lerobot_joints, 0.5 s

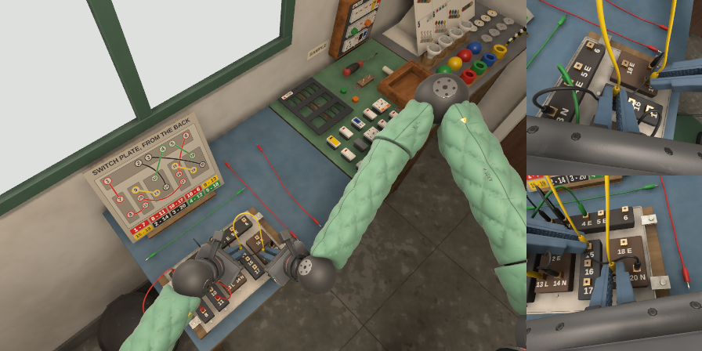R joints 103 29 -115 134 -141 81 110, 628 7 69, 71 8 -70, 12 -99 0, 7. L joints 87 53 -97 120 -85 38 -17, 681 63 70, 14 -70 -70, -98 -19 0, 7. Torso joints 581. Base. Camera 394 245 1028, 38 -35 -86, -66 -75 2
{"right_j1.pos": 102.5, "right_j2.pos": 28.5, "right_j3.pos": -114.9, "right_j4.pos": 134.4, "right_j5.pos": -141.4, "right_j6.pos": 80.6, "right_j7.pos": 110.3, "right_grip.pos": 7, "left_j1.pos": 87.3, "left_j2.pos": 52.9, "left_j3.pos": -97.3, "left_j4.pos": 120.4, "left_j5.pos": -84.6, "left_j6.pos": 38.4, "left_j7.pos": -17.3, "left_grip.pos": 7, "t1.pos": 581.0, "forward.pos": 0.0, "left.pos": 0.0, "turn_left.pos": 0.0}

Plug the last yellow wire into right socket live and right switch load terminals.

{"right_j1.pos": 101.3, "right_j2.pos": 28.4, "right_j3.pos": -115.4, "right_j4.pos": 133.6, "right_j5.pos": -142.2, "right_j6.pos": 80.1, "right_j7.pos": 110.1, "right_grip.pos": 0, "left_j1.pos": 86.3, "left_j2.pos": 52.4, "left_j3.pos": -97.7, "left_j4.pos": 119.8, "left_j5.pos": -85.3, "left_j6.pos": 38.0, "left_j7.pos": -17.5, "left_grip.pos": 0, "t1.pos": 579.7, "forward.pos": 0.0, "left.pos": 0.0, "turn_left.pos": 0.0}
